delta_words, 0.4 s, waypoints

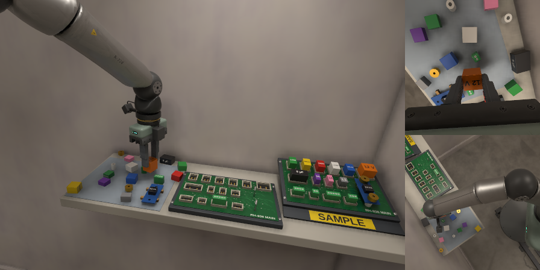R -139 340 627, 0 100 0, 47 0 88, 33. Base. Camera 401, 2 37 93, 100 -6 0

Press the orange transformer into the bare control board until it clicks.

R left 75 up 3 near 75 ccw 15 close 10
